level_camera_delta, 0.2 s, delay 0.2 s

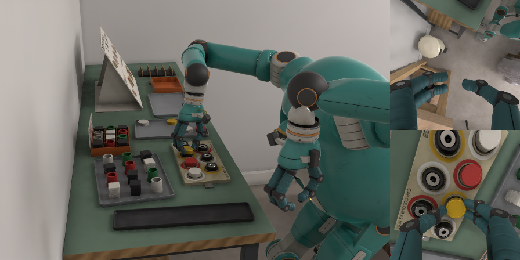R -13 611 1263, -11 99 -10, -78 -14 -61, 28, tips 0 -23 144, 12 23 146, -12 22 146. L 204 482 745, 0 100 0, 85 0 53, 22, tips 0 20 129, 12 -19 131, -12 -19 131. Base. Camera 651, 1 40 92, 100 -2 0

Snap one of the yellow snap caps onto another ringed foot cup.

R497504498510500488485t500519493i500485496m500485496 L500500500500500500501t500500501i500500500m500500500 B500500500
